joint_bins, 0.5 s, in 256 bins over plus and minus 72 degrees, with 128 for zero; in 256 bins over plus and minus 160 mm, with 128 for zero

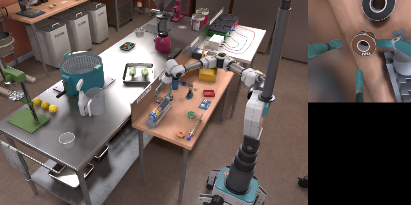R joints 94 35 -93 89 77 -74 -75, 757 -156 77, 28 5 -96, -63 76 -15, 73, tips 0 -43 200, 37 21 199, -37 21 199. Torso joints 276. Base. Camera -4 1309 1318, 38 -68 -63, -87 -49 1

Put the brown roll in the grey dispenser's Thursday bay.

122 127 127 126 124 133 128 106 128 128 128 128 128 128 128 128 128 128 128 128 128
